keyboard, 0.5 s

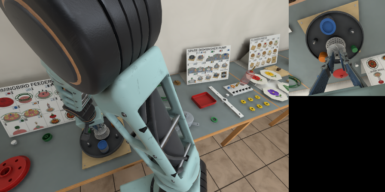R -237 572 342, -9 96 28, -95 1 -32, 19. Base. Camera 727, 0 71 70, 100 0 0

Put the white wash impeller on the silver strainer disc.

> f7 x18
